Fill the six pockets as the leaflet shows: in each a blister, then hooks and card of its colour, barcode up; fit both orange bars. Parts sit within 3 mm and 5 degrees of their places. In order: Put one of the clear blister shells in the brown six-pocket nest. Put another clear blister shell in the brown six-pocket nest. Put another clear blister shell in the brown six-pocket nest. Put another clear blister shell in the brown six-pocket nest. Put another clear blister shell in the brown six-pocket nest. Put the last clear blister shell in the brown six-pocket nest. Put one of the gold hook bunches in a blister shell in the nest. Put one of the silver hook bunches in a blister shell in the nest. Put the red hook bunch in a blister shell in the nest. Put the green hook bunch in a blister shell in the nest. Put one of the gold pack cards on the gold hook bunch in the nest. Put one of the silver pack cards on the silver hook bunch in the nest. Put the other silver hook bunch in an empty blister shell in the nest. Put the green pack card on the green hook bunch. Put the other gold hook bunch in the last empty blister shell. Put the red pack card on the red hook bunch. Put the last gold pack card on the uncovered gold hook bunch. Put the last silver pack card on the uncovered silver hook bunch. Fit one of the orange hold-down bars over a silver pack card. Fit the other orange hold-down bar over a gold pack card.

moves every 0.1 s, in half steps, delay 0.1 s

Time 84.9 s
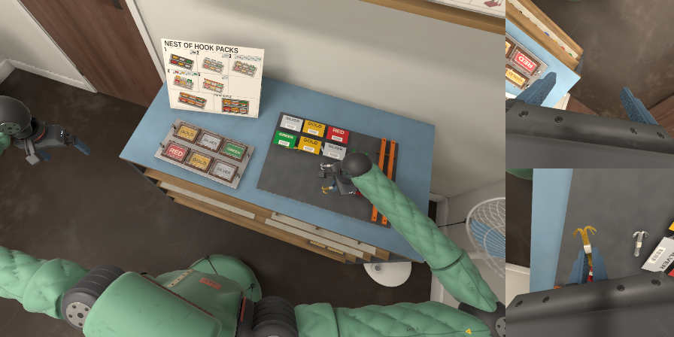C568 R576726325500600500469500595010e650674223 L357678334500600500401500483110e266680268

R400496546501450502500
R400496546501450502500
R398498547501450502500
R400498546500452500500e460462619
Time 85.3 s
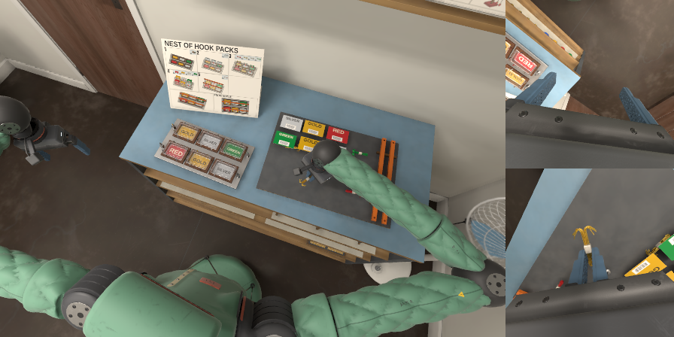C568 R557726334500600500440500580010e647667241 L357678334500600500401500483110e266680268

R400498546500452500500e454464617
R400498546501450502500e450470613
R398498547501450502500e443476614
R400496546501452502500e439482609
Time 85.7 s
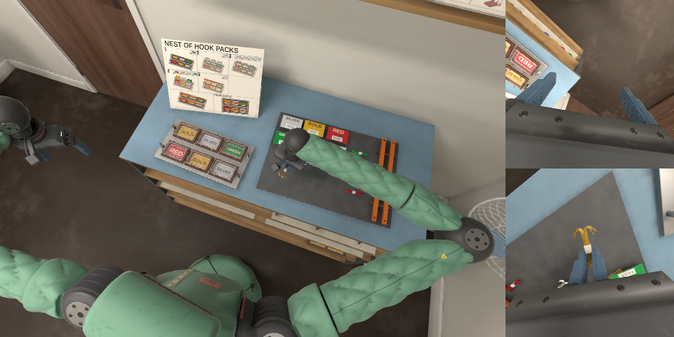C568 R535726344500600500415500553010e637659265 L357679334500600500401500483110e266680268

R402498545501452502500e434488608
R400498546501450502500e430490605
R400498546501450502500e425490601
R402498545500450500500
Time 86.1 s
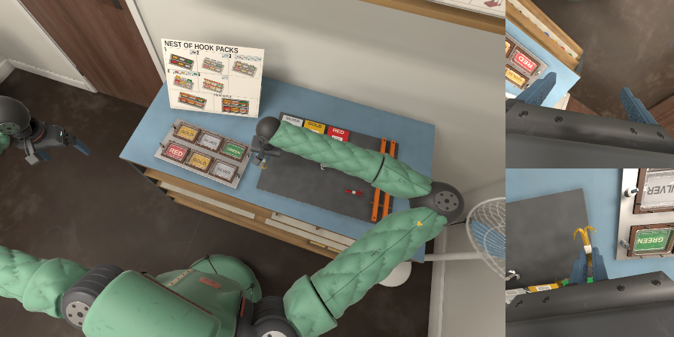C568 R513726354500600500402500519010e623655288 L357678334500600500401500483110e266680268

R402496545502450499500
R400496546501450502500
R402498545501452502500e414504582
R400498546501452502500e408504580
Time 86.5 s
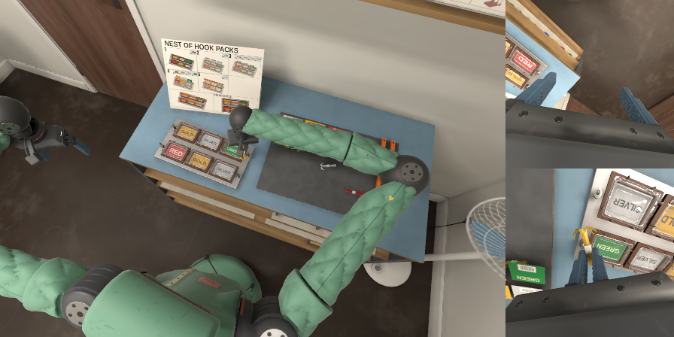C568 R489726366500600499402500478010e601655311 L357679334500600500401500483110e266680268

R400496546503450501500e407510577
R402496545503450501500e407518572
R402498545501452502500e402518568
R400498546500450500500e396516564
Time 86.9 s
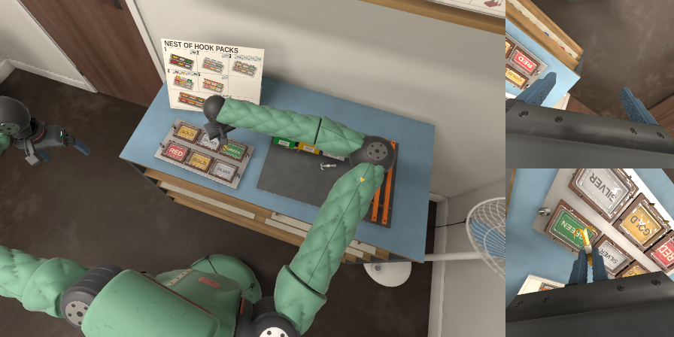C568 R470726374500600499415500448010e587655322 L357679334500600500401500483110e266680268

R400498546502450499500e397520559
R402498545503452501500e397520552
R402500545501452502500e395524549
R404504544501452502500e393528545
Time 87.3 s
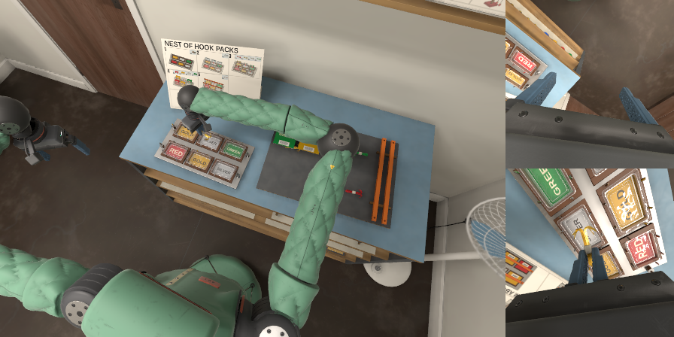C568 R448726385500600499439499421010e566658333 L357679334500600500401500483110e267680268

R408514544501462502500e395532540
R419524539503474501500e403534534
R447528524503486501500e433532523
R474524511e460524514
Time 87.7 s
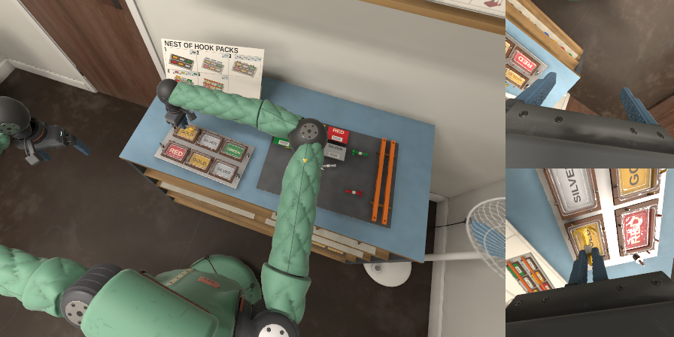C568 R428731394500600499462499408010e543664341 L357679334500600500401500483110e267680268

R497514504
hold
hold
hold
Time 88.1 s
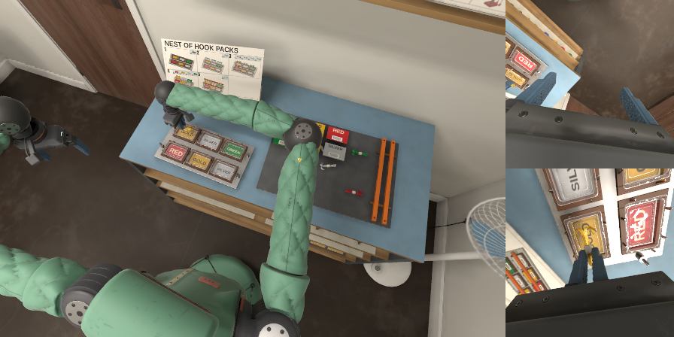C568 R427733394500600499462499408010e542665342 L357678334500600500401500483110e267680268

hold
hold
R503496496
hold
R503496496
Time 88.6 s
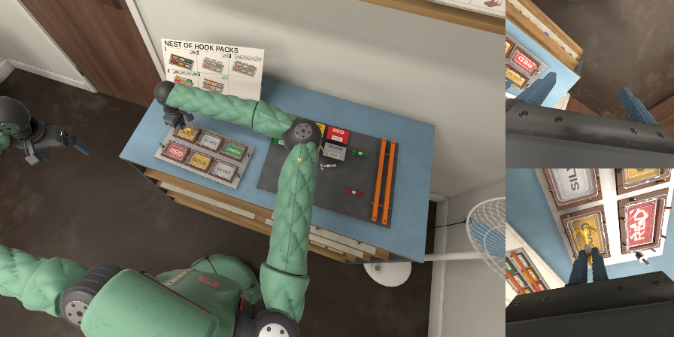C568 R427733394500600500462499408010e542665342 L357679334500600500401500483110e267680268

hold
hold
R502508499
R502520499
R501530497
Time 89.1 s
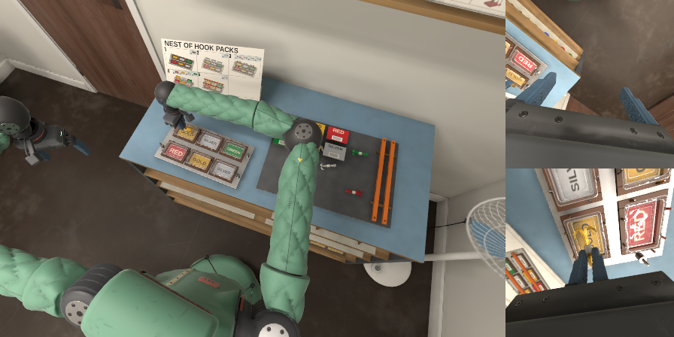C568 R427734394500600500462499408010e542666342 L357678334500600500401500483110e267680268

R501532497502500499500
R501528497
R501522497
R502514499
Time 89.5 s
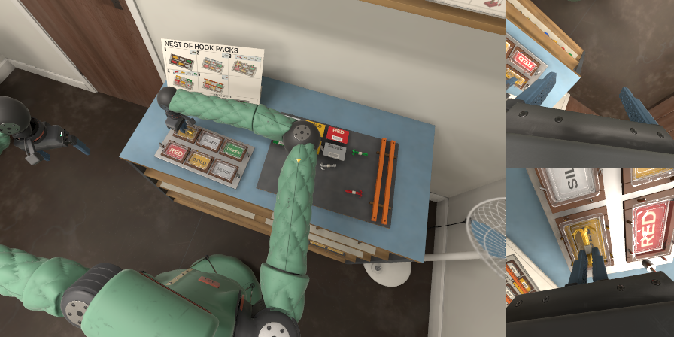C568 R427742394500600500462500408010e542670343 L357679334500600500401500483110e267680268

R502508499500500500506
hold
hold
hold
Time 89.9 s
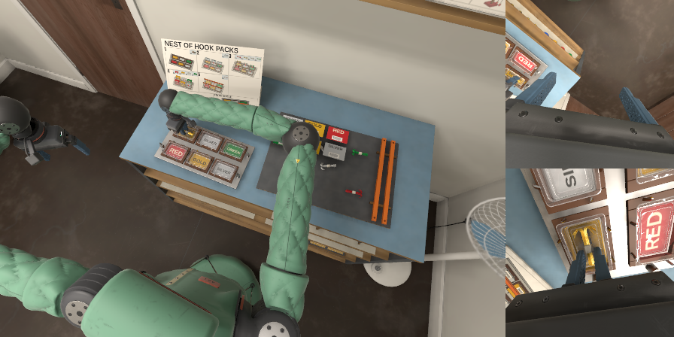C568 R427744394500600500462500408016e542671343 L357679334500600500401500483110e267680268

hold
hold
R503482496e487492502
R505464497
R515438495500502500500
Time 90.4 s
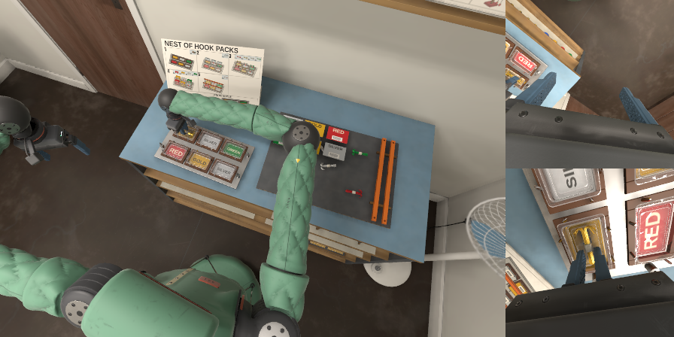C568 R427742394500600500462500408016e542670343 L357679334500600500401500483110e267680268

R533424490500508500500
R561428483500524500500e546462481
R587450473500542500508
R603470472500550500500
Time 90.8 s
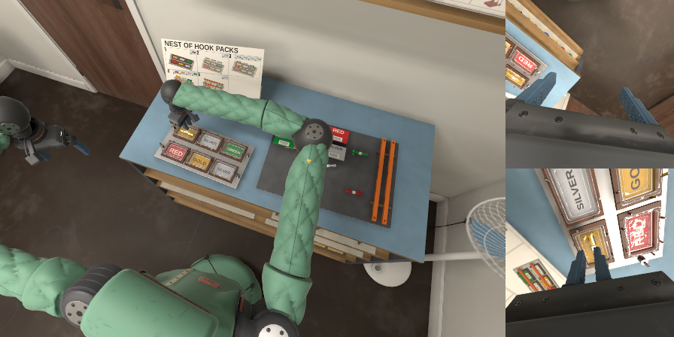C568 R437728392500600500450500413016e549662340 L357679334500600500401500483110e267680268

R608486470498552501500e587490467
R610494469498554501500e587490463
R605496469500554500500e581494461
R606498471499554498500e579496457
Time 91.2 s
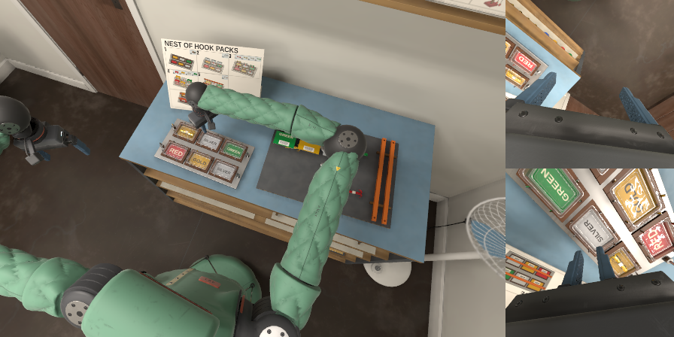C568 R462726385500600500418500443024e575657329 L357678334500600500401500483110e267680268

R610498469499554498500e581496452
R608496470498554501500e579496449
R608498470498552501500
R608498470500552500500
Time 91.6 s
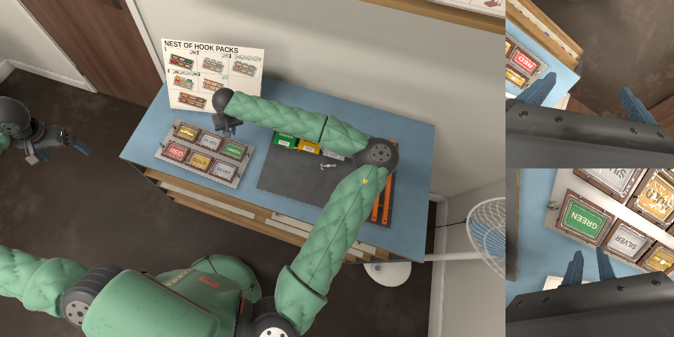C568 R482726380500600500403500475024e589655320 L357678334500600500401500483110e267680268

R608498470499554498500e573502441
R606496471499552498500e566498440
R608496470500552500500e568502434
R608496470500554500500e567508433
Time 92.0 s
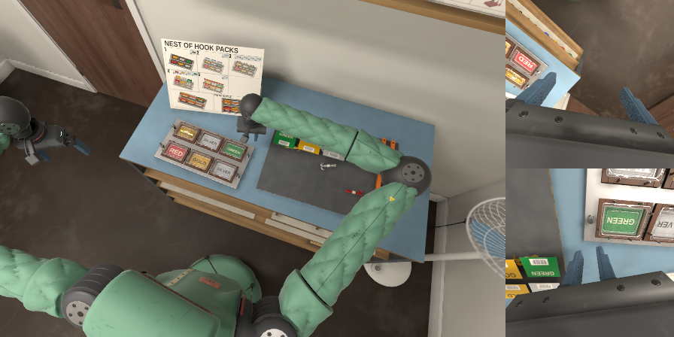C568 R508726374500600500402500519024e611655301 L357679334500600500401500483110e266680268

R608498470500554500500e561506431
R605498469500552500500
R606498471500552500500
R608498470497554499500e550514430
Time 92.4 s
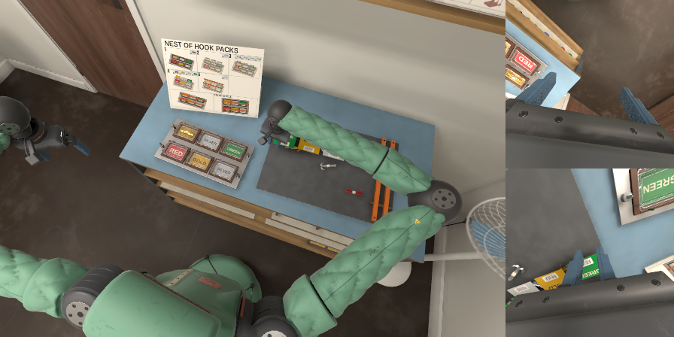C568 R531726368500600500417500556024e625657284 L357678334500600500401500483110e266680268

R608498470497554499500e548512426
R610498469500554500500e546516423
R610496469502552499500e543518422
R606498471500552500500e537520427
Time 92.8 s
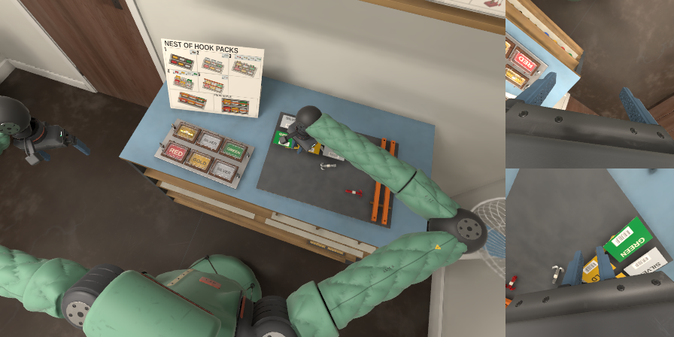C568 R551726363499600500441500581024e634659271 L357678334500600500401500483110e266680268

R608500470500554500500e534522426
R608502470499554498500e533526427
R604508470499550498500e527528435
R598524473500542500500e522528442
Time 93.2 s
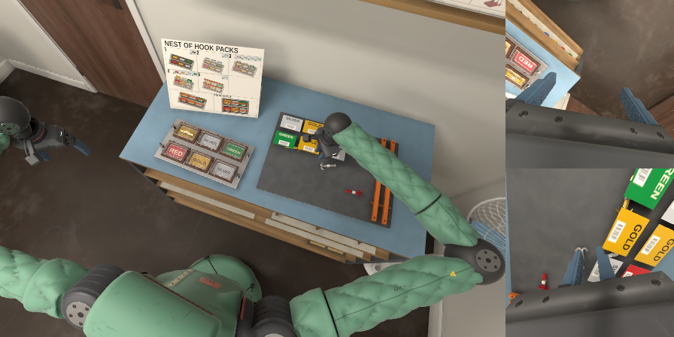C568 R574726357500600500476500597024e642663253 L357678334500600500401500483110e266680268

R587534476500532500500e518526451
R553534484500516500500
R525530492499506498500
R507516496
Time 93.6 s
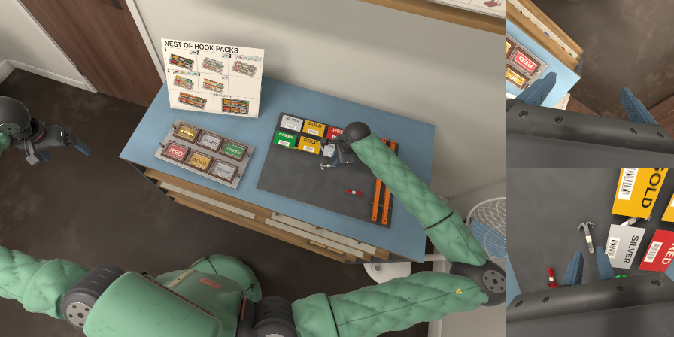C568 R589733353499600500496500600024e647669241 L357678334500600500401500483110e266680267

hold
R499496498
hold
hold
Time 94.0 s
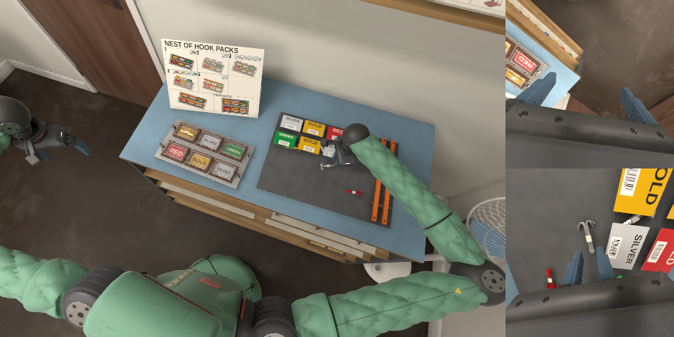C568 R590735353500600499496501600024e647670241 L357678334500600500401500483110e266680268

hold
hold
R497498499
hold
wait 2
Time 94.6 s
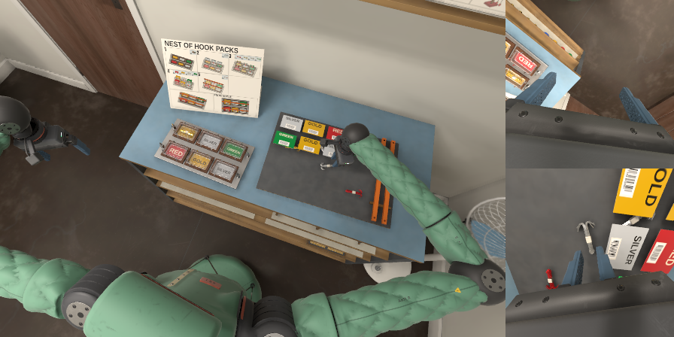C568 R589735353500600499496501600024e647670241 L357678334500600500401500483110e266680268

R501508497
R501520497
R501532497
R502536499503498501500
R501532497
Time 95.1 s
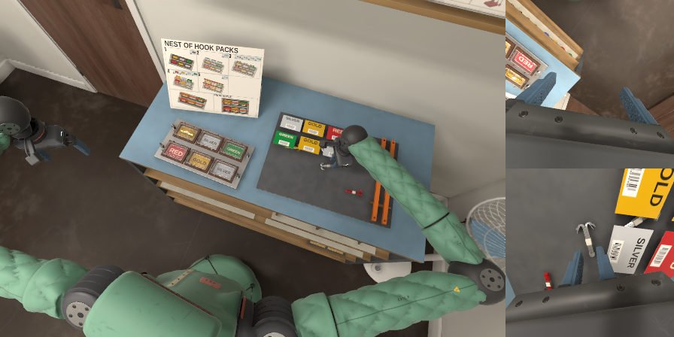C568 R589739353500600499496501600024e647671242 L357678334500600500401500483110e266680268

R499524498
R499516498
R499508498
hold
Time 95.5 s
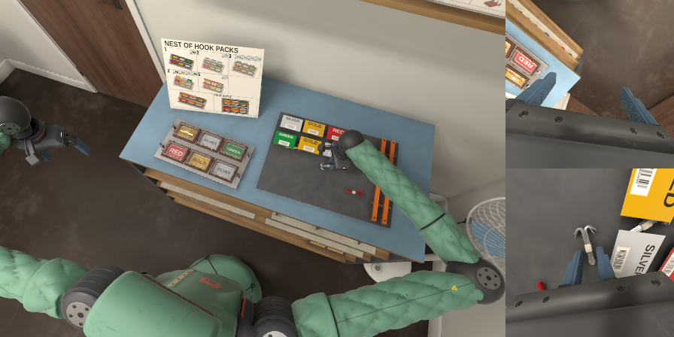C568 R589745353499600500495500600024e647673242 L357678334500600500401500483110e266680268

hold
R502498499500500500485
hold
hold
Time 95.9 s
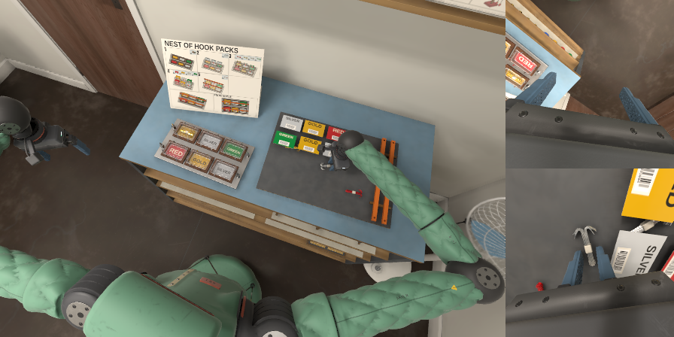C568 R589746353499600500495500600022e647673242 L357678334500600500401500483110e266680268

hold
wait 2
R499482498e498490505
R497462499e496482506
R487434500500498500500e493474513
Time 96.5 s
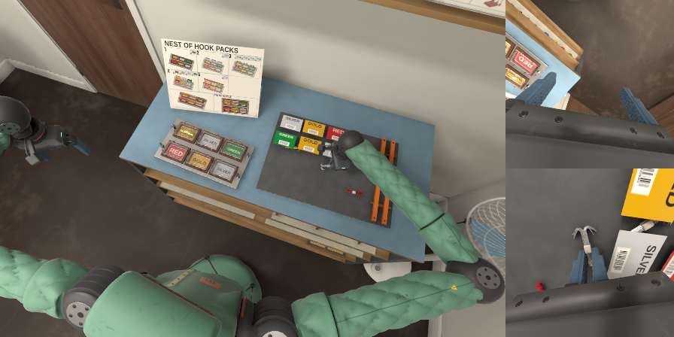C568 R589744354499600501495499600010e647672242 L357678334500600500401500483110e266680268

R471418504500492500500
R443424511500472500500
R417444517500452500500
R404468522499442498500e472468577
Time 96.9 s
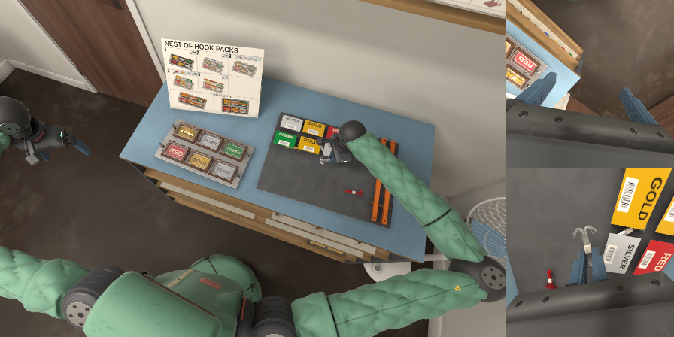C568 R583730355499600501486499599010e646667245 L357678334500600500401500483110e266680268

R402484523500440500500e467470582
R399494522500440500500e466476582
R400496519500440500500e462482584
R396498521501438502500e459486586
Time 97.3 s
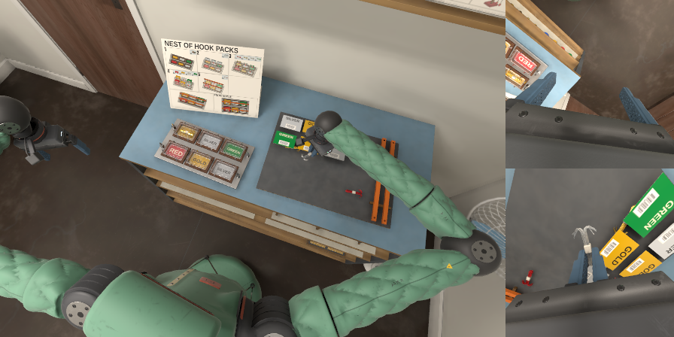C568 R559726360500600500440500580010e637660265 L357679334500600500401500483110e266680268

R399496522501440502500e456488585
R399498522500438500500e450490588
R401498521500440500500e449492584
R399498522501438502500e444494584
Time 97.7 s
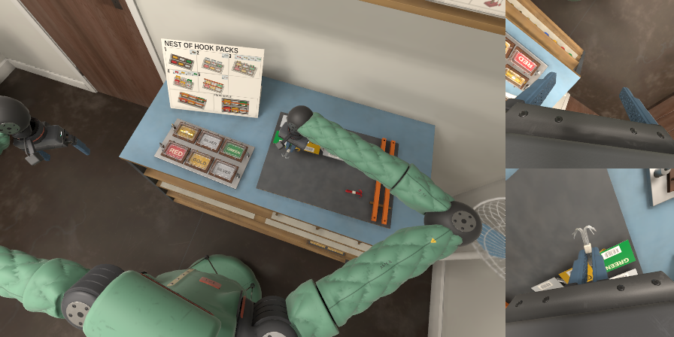C568 R539726365500600500413500550010e630657277 L357679334500600500401500483110e266680268

R401498521501440502500e441496584
R396498521501438502500e434500587
R399496522500440500500e433500584
R397498523500438500500e429502581
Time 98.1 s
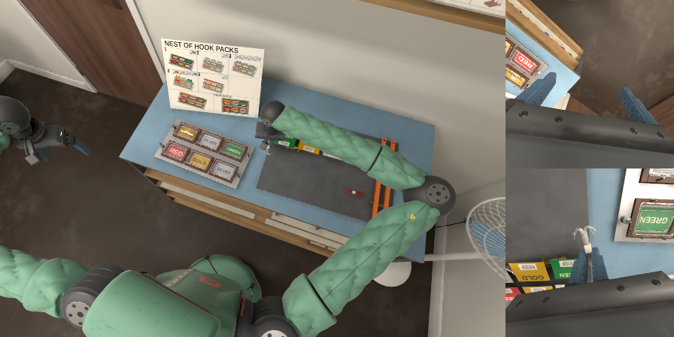C568 R514726370500600500400500501010e614655298 L357679334500600500401500483110e266680268

R399498522501438502500e427504577
R403498520501440502500e425510574
R401496521501440502500e424508570
R398498520500438500500e417512571
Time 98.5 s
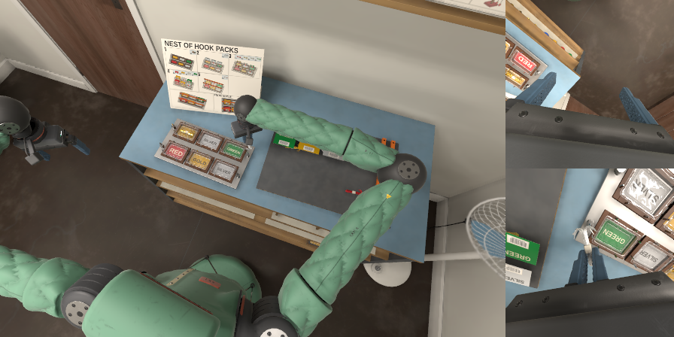C568 R492726375500600499410500456010e599656313 L357679334500600500401500483110e266680268

R399496522502438499500e415514568
R401500521501440502500e414518564
R401506521501442502500e414522560
R403514520501446502500e410524557
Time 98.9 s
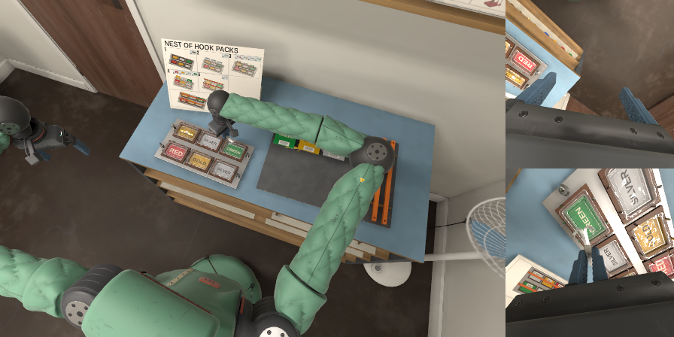C568 R473726379500600499434499425010e585657323 L357679334500600500401500483110e266680268

R412524518501456502500e415524550
R441528512501474502500e439524535
R471524506e466524522
R494514501e486522512
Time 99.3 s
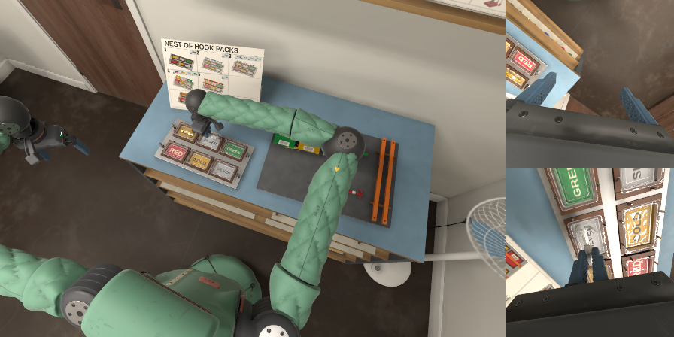C568 R455731383500600499461499408010e570661332 L357679334500600500401500483110e267680268

R501504497
hold
hold
R502508499502500499500
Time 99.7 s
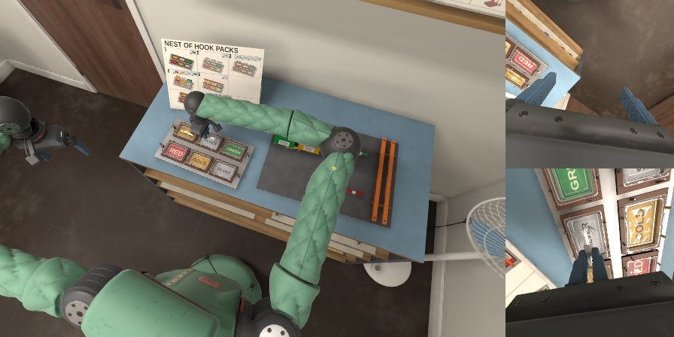C568 R453733383499600499461499408010e569662333 L357678334500600500401500483110e266680268

R502518499
R502528499
R502532499
R501530497502500499500
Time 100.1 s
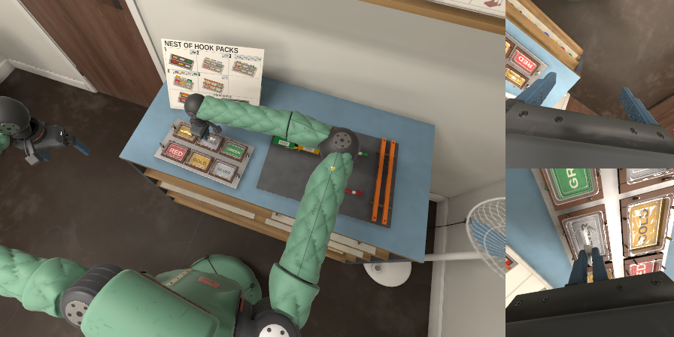C568 R453737384500600500462500408010e569665334 L357679334500600500401500483110e267680268

R501524497
R501514497
R504506498500500500506
Re491504505
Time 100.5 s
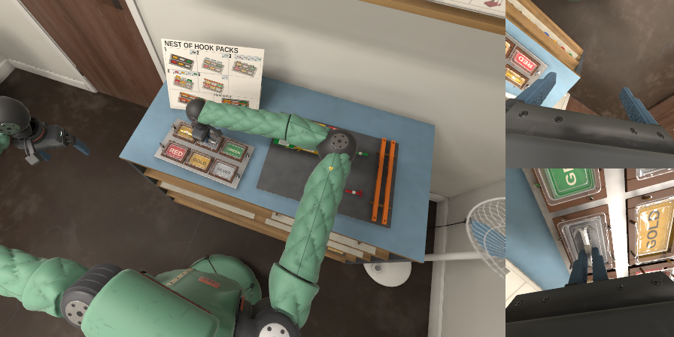C568 R453743384500600501462501408010e569668334 L357679334500600500401500483110e267680268

R501498497
hold
hold
R502498499
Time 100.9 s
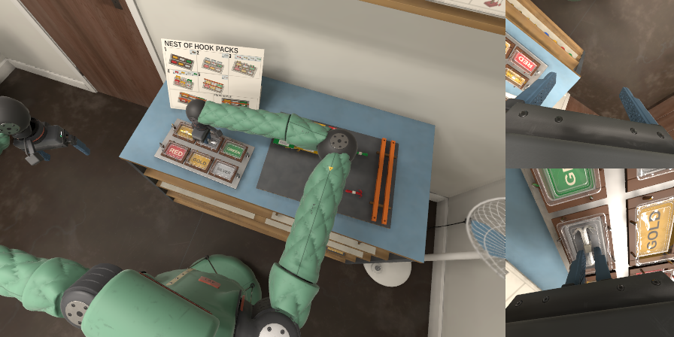C568 R453744384500600500462500408016e568667334 L357679334500600500401500483110e267680268

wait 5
R503496496
hold
hold
hold
R501484497
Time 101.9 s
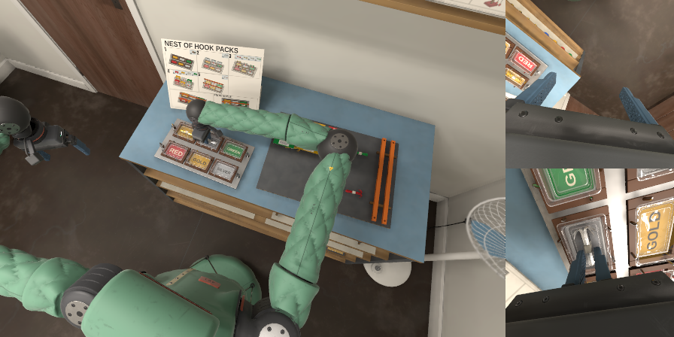C568 R454744383500600500462500408016e568667334 L357678334500600500401500483110e267680268

R503466496
R514440493e505476493
R529424487e519464484
R557428475500498500500e544468471
